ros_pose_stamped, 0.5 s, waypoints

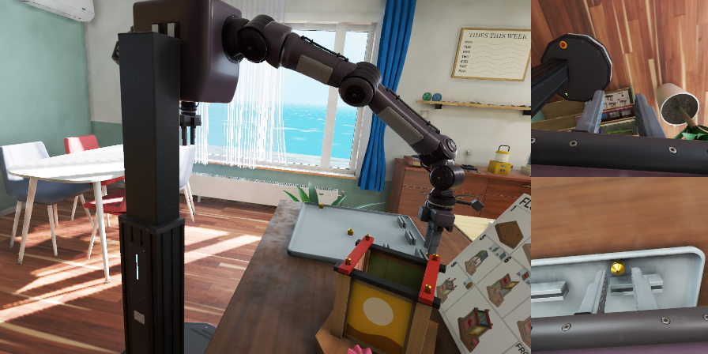R 235 -742 46, 0 1 -100, -96 -28 0, 29. L 298 235 217, 0 0 -100, 100 1 0, 36. Base. Camera -696 -686 422, 86 46 -25, 48 -87 7
right_pose: {position: {x: 0.2350, y: -0.7416, z: 0.0460}, orientation: {x: -0.799, y: 0.601, z: 0.004, w: 0.002}}
right_gripper: {position: 0.0289}
left_pose: {position: {x: 0.2976, y: 0.2353, z: 0.2173}, orientation: {x: 0.704, y: 0.710, z: 0.001, w: 0.002}}
left_gripper: {position: 0.0362}
base: {forward: 0.0000, left: 0.0000, turn_left: 0.000}

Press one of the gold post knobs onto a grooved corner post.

right_pose: {position: {x: 0.2367, y: -0.7432, z: 0.0223}, orientation: {x: -0.799, y: 0.601, z: 0.002, w: 0.000}}
left_pose: {position: {x: 0.2980, y: 0.2353, z: 0.2173}, orientation: {x: 0.704, y: 0.710, z: 0.001, w: 0.002}}
base: {forward: 0.0002, left: 0.0000, turn_left: 0.000}
